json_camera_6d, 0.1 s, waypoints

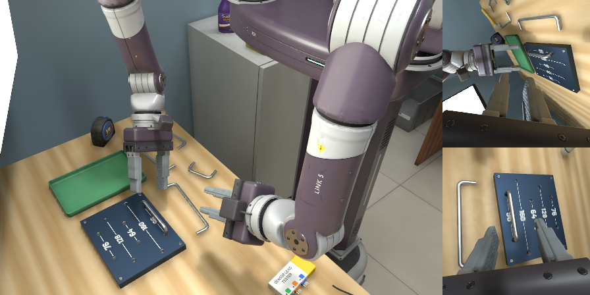R -154 81 859, 1 100 5, -72 4 -69, 56. L -17 96 716, -63 -7 77, -22 97 -9, 24. Camera 700, 0 -76 -65
{"right": {"position": [-0.154, 0.081, 0.859], "rotation": [0.690, 0.028, -0.723, -0.724, 0.039, -0.689], "gripper": 0.056}, "left": {"position": [-0.017, 0.096, 0.716], "rotation": [0.745, 0.224, 0.628, -0.218, 0.972, -0.087], "gripper": 0.024}}

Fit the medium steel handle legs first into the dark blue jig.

{"right": {"position": [-0.154, 0.037, 0.848], "rotation": [0.691, 0.017, -0.723, -0.723, 0.038, -0.690], "gripper": 0.080}, "left": {"position": [-0.016, 0.096, 0.716], "rotation": [0.742, 0.219, 0.634, -0.210, 0.973, -0.090], "gripper": 0.024}}
